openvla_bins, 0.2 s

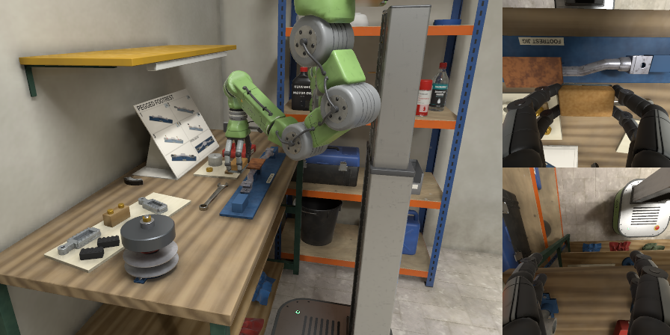R 292 -166 1663, 1 94 34, -25 34 -91, 126, tips 18 -74 147, 18 74 147, -18 74 147, -18 -74 147. L -42 -16 1231, 0 94 34, -26 33 -91, 72, tips 18 45 146, 18 -44 146, -18 -44 146, -18 45 146. Base. Camera 505, -1 -94 -35

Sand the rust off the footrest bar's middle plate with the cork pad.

128 128 128 128 128 128 255 128 128 128 128 128 128 128 128 128 128 128 128 149 121 146 128 128 128 116 128 128 128 128 128 128 128 128 128 128 128 128 128 128 128
